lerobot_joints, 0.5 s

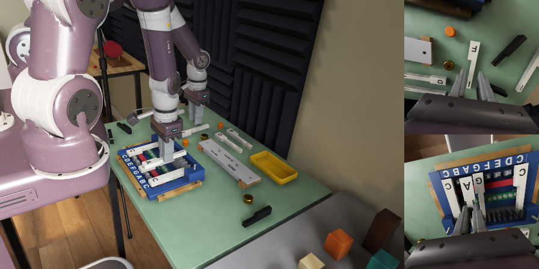R joints -29 18 42 108 0 12 28, 319 -43 64, 0 0 -100, -2 100 0, 11. L joints -7 46 26 71 0 38 9, 524 130 54, 0 0 -100, -4 100 0, 26. Torso joints 701. Base. Camera 16 -668 541, 48 71 -50, 84 -54 5
{"right_j1.pos": -29.4, "right_j2.pos": 18.1, "right_j3.pos": 41.9, "right_j4.pos": 107.7, "right_j5.pos": 0.5, "right_j6.pos": 12.3, "right_j7.pos": 28.0, "right_grip.pos": 12, "left_j1.pos": -7.3, "left_j2.pos": 45.5, "left_j3.pos": 26.4, "left_j4.pos": 70.6, "left_j5.pos": -0.1, "left_j6.pos": 37.6, "left_j7.pos": 9.5, "left_grip.pos": 28, "t1.pos": 701.2, "forward.pos": 0.0, "left.pos": 0.0, "turn_left.pos": 0.0}

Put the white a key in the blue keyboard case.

{"right_j1.pos": -29.8, "right_j2.pos": 20.7, "right_j3.pos": 43.3, "right_j4.pos": 106.2, "right_j5.pos": 0.7, "right_j6.pos": 9.7, "right_j7.pos": 28.8, "right_grip.pos": 8, "left_j1.pos": -7.1, "left_j2.pos": 49.4, "left_j3.pos": 27.1, "left_j4.pos": 68.6, "left_j5.pos": -0.1, "left_j6.pos": 35.1, "left_j7.pos": 9.8, "left_grip.pos": 28, "t1.pos": 701.2, "forward.pos": 0.1, "left.pos": 0.0, "turn_left.pos": 0.0}
